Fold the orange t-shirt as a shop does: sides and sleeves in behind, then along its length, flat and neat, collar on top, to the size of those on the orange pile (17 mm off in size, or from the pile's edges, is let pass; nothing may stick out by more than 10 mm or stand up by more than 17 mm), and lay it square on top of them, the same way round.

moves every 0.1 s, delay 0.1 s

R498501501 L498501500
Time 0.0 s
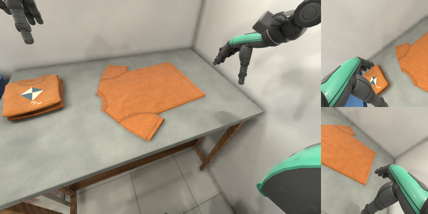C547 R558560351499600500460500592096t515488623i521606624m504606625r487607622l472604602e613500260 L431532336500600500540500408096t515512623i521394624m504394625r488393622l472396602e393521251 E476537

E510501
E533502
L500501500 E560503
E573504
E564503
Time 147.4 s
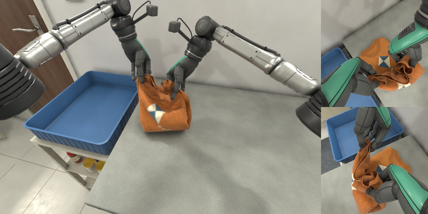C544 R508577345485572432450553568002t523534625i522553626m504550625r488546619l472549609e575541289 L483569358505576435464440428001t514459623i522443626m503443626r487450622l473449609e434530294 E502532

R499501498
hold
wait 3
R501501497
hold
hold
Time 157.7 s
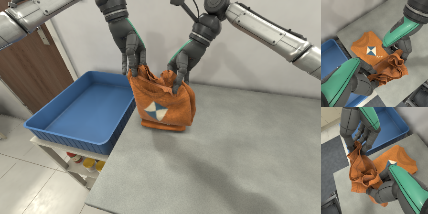C544 R508558332484566427450559564002t523535625i521553627m504550625r488546619l472549609e582535287 L482549338504568427465433435001t514459623i522443626m503443626r487450622l473449609e421524291 E502532

R500489502 L500489499
R500494500 L500494499
hold
hold
R500501498
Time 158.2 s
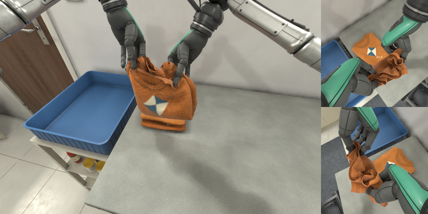C544 R508555333484566427450559564002t523535625i521553627m504550625r488546619l472549609e581533287 L482546339504568427465432435001t514459623i522443626m503443626r487450622l473449609e423522291 E502532

hold
hold
hold
hold
hold
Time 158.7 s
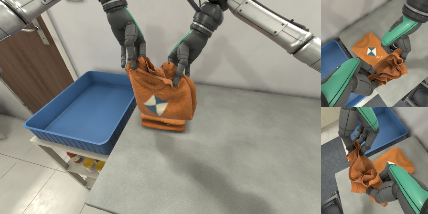C544 R508555333484566427450559564002t523535625i521553627m504550625r488546619l472549609e580533287 L482546339504568427465432435001t514459623i522443626m503443626r487450622l473449609e423522291 E502532

hold
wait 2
R500504501 L500503500
R501507504 L500505502
R501510506 L501508504
R501511507501500500500 L501509505501500500500
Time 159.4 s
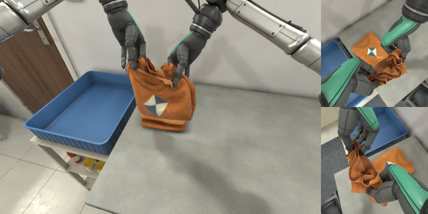C544 R509557335484566427450559564002t523535625i521553627m504550625r488546619l472549609e579534288 L482547340504568427465432435001t514458623i522443626m503443626r487450622l473449609e424523291 E502532

R500512508 L501511506502500500500
R501513509502500500500 L500511508503500500500
R501513510 L501512509503500499500
R501513510502500500500 L502512510503500499500
R501512510503500499500 L501511512504500500500
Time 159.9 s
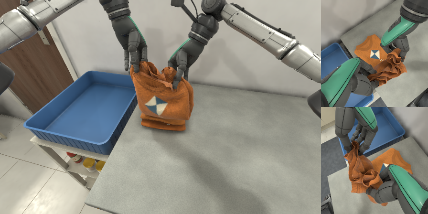C544 R509563341484568428449557565002t523535625i521553627m504550625r488546619l472549609e575536289 L483553346505571429464435433001t514458623i522443626m503443626r487450622l473449609e427525292 E502532

R502511510505500499500 L501511513505500500500
R502510509505500500500 L502511512506500499500
R502511509505500500500 L501512512506500499500
R501511508505500499500 L501512511506500500500
R502511507504500499500 L501512510506499500500
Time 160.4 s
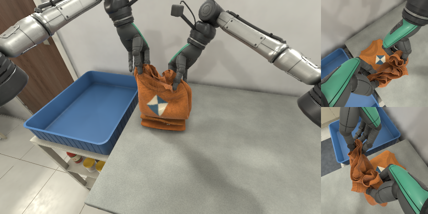C544 R510569348485573434450552569002t523535625i521553627m504550625r488546619l472549609e573537289 L484559355505577436464442427001t514458623i522443626m503443626r487450622l473449609e431526294 E502532

R502510506504500500500 L501512509506499499500
R501510505504500500500 L501512508505500499500
R501509504503500499500 L501512506505500499500
R501508503503500499500 L501511504505500500500
R501507501503500500500 L500509503504500500500
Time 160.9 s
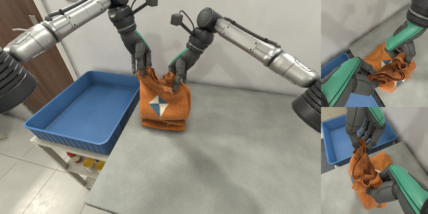C544 R510575353486577438450548572002t523535625i521554627m504550625r488546619l472549609e572538290 L485565361506582444464449422001t514458623i522443626m503443626r487450622l473449609e432528294 E502532

R501506500502501500500 L501507502503500500500
R501503499
R500501498501500500500
R500500497
hold
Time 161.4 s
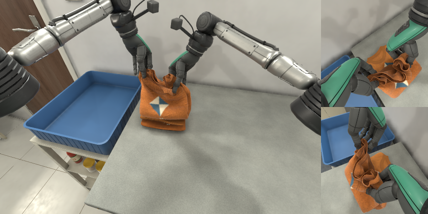C544 R510577354485579441450546574002t523535625i521554627m504550625r488546619l472549609e572539290 L485567363506584446464452420001t514458623i522443626m503443626r487450622l473449609e432529294 E502532

hold
R500498494499500500500 L499497493499500500500
R499495492498500500500 L498494489498500500500e511495502
R499492490498500500500 L498491486497500500500
R499491488497500500500 L498488485496500500500
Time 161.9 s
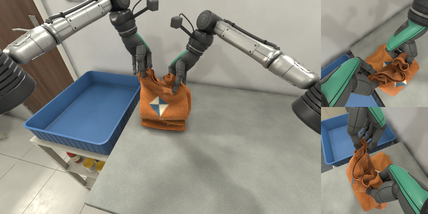C544 R510575352486578439450548573002t523535625i521554627m504550625r488546619l472549609e573538289 L485565361506583444464449422001t514458623i522443626m503443626r487450622l473449609e431527293 E502532

R499489487496500501500 L498487483495500500500
R499488486496500501500 L498487481494500500500
R499486485496500500500e493493502 L498485480494500500500
R498485484495500500500e492492502 L498483479493500501500
R498483483494500501500 L497483479493500501500
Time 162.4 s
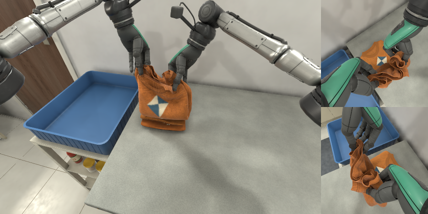C544 R509567346485573433450553569002t523535625i521553627m504550625r488546619l472549609e575536289 L483557352505576436464441427001t514458623i522443626m503443626r487450622l473449609e428525293 E502532

R499482483494500501500 L498483479494500500500
R499485482495500500500 L498486479494500500500
R498489481497500500500 L498490478495500500500
R498494479498500500500 L497495478496500500500
R498496478498500501500 L497497478497500500500
